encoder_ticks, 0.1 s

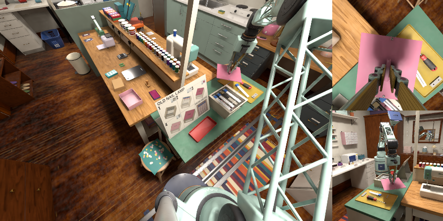R joints -10 58 59 0 64 -3, 1021 173 968, -3 -1 -100, 23 -97 0, 13. Torso joints 149. Base. Camera 41 245 1565, 48 27 -84, 50 -87 0
1935,2711,2718,2047,2782,2010,13,149,0,0,2048

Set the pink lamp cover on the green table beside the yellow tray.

1934,2755,2669,2047,2768,1966,0,149,0,0,2048
